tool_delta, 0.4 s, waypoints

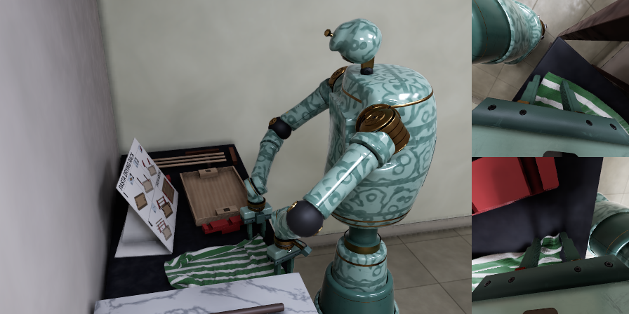R 45 988 1474, -1 100 0, 94 1 34, 40. L 126 989 1239, -1 100 -1, -83 -2 -56, 40. Base. Camera 1002, -1 41 91, 100 3 0

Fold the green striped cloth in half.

R500501502500500500483 L500500502500500500460 B500500500
